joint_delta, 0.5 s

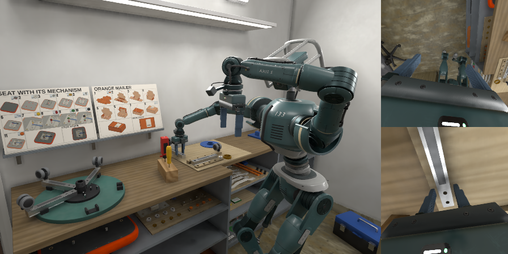R joints 82 72 -106 66 97 -69 60, 434 -576 824, -1 0 -100, -92 -38 1, 43. L joints 144 38 -120 91 130 -97 44, 431 213 1202, 0 0 -100, 0 -100 0, 110. Torso joints 386. Base. Camera 771 931 1408, -26 -93 -25, -96 26 1

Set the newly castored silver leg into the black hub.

R480492500489506519496500 B500500500
